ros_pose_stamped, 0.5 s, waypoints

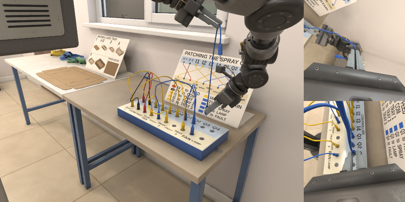R 582 -253 862, -7 61 -79, 98 17 5, 11. L 547 -258 1170, 57 -65 -50, 25 -44 86, 2. Base. Camera -83 -601 1208, 65 64 -40, 70 -71 1
right_pose: {position: {x: 0.5819, y: -0.2533, z: 0.8622}, orientation: {x: -0.603, y: -0.730, z: -0.225, w: 0.232}}
right_gripper: {position: 0.0108}
left_pose: {position: {x: 0.5467, y: -0.2583, z: 1.1699}, orientation: {x: 0.823, y: 0.265, z: 0.201, w: 0.460}}
left_gripper: {position: 0.0024}
base: {forward: 0.0000, left: 0.0000, turn_left: 0.000}

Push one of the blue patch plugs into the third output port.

right_pose: {position: {x: 0.5706, y: -0.2519, z: 0.8294}, orientation: {x: -0.607, y: -0.721, z: -0.214, w: 0.258}}
right_gripper: {position: 0.0001}
left_pose: {position: {x: 0.5237, y: -0.2408, z: 1.1189}, orientation: {x: 0.823, y: 0.265, z: 0.201, w: 0.460}}
left_gripper: {position: 0.0003}
base: {forward: 0.0001, left: 0.0000, turn_left: 0.000}
